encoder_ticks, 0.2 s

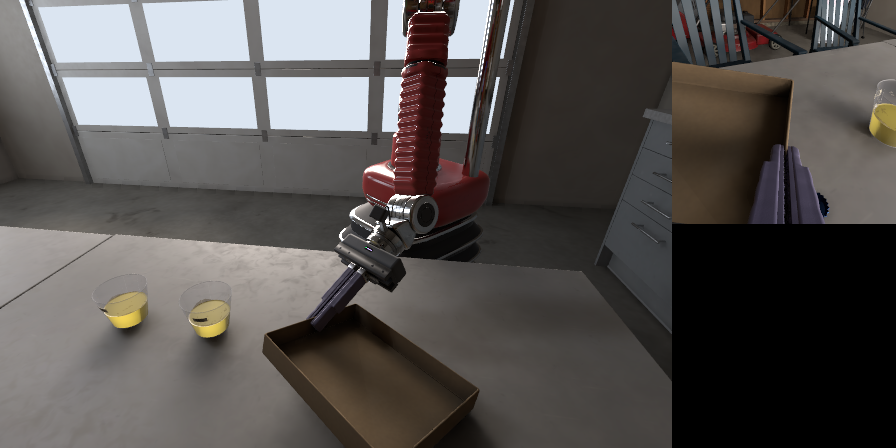R joints -42 48 111 -134 46 -16, 636 360 770, 88 9 -46, 10 -100 -1, 2. Camera 865 745 1180, -51 -73 -45, -81 58 -1
1572,2591,3314,521,2577,1862,2

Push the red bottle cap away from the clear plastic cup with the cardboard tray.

1546,2574,3363,532,2605,1884,0
